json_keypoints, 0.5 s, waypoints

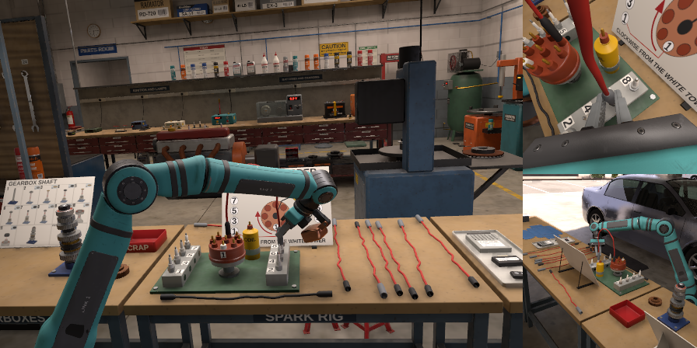R 672 -419 114, 11 65 -75, 99 -16 1, 17. Base. Camera -482 -851 598, 90 38 -22, 37 -92 -7
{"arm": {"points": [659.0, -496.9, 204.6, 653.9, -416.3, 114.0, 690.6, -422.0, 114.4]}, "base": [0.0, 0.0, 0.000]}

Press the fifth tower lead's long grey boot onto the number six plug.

{"arm": {"points": [660.3, -496.8, 201.6, 662.8, -417.9, 110.7, 682.6, -421.0, 110.8]}, "base": [0.0, 0.2, 0.000]}
